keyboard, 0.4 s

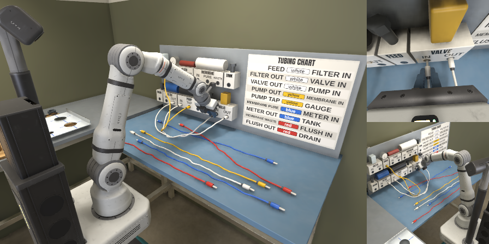R 145 439 1090, 40 79 45, 75 0 -66, 13. Camera 531, -1 40 92, 100 2 0

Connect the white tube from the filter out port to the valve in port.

> d6 f1 w7 x13
